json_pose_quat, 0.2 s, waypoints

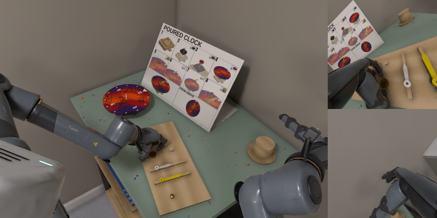R 636 -27 353, 67 73 -16, 70 -68 -21, 96, tips 17 -13 122, 29 106 123, 6 107 125, -18 107 121. L 467 351 14, -1 0 -100, -99 -17 1, 21, tips 17 -21 108, 26 -72 108, 6 -44 75, -13 -40 67. Camera 129 -144 783, 46 57 -68, 77 -63 -1
{"right": {"position": [0.636, -0.027, 0.353], "rotation": [0.322, -0.726, -0.232, -0.561], "gripper": 0.096, "thumb": [0.017, -0.013, 0.122], "index": [0.029, 0.106, 0.123], "middle": [0.006, 0.107, 0.125], "ring": [-0.018, 0.107, 0.121]}, "left": {"position": [0.467, 0.351, 0.014], "rotation": [0.002, 0.763, -0.646, -0.004], "gripper": 0.021, "thumb": [0.017, -0.021, 0.108], "index": [0.026, -0.072, 0.108], "middle": [0.006, -0.044, 0.075], "ring": [-0.013, -0.040, 0.067]}}

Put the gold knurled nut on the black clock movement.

{"left": {"position": [0.467, 0.352, 0.006], "rotation": [0.001, 0.764, -0.646, -0.004], "gripper": 0.020, "thumb": [0.018, -0.021, 0.108], "index": [0.026, -0.071, 0.109]}}
